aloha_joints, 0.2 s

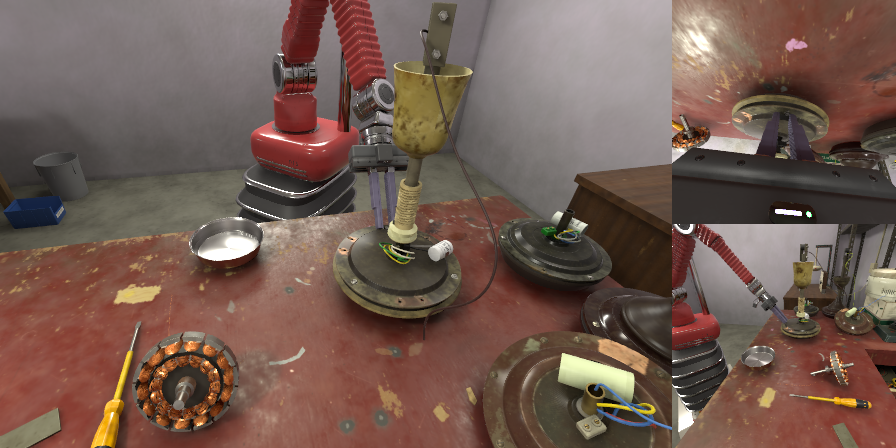R joints -56 29 113 -105 12 118, 451 537 75, 53 42 -74, -62 78 0, 17. Camera 1030 728 479, -73 -39 -57, -50 87 4
[-0.973, 0.510, 1.964, -1.824, 0.207, 2.059, 0.13]

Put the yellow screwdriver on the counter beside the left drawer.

[-0.955, 0.509, 1.975, -1.796, 0.222, 2.040, 0.13]
